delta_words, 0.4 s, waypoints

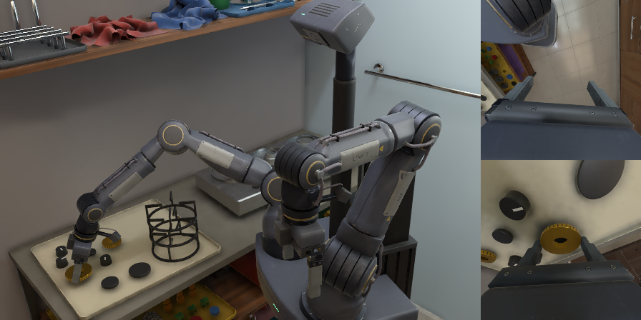R -542 946 1238, -34 94 -4, 12 0 -99, 78. L 82 613 770, 0 100 0, 30 0 -95, 110. Base. Camera 1781, -2 44 90, 100 5 0

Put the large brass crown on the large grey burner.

R right 11 up 61 away 45 cw 4 close 10 L right 1 tipaway 0 B500500500
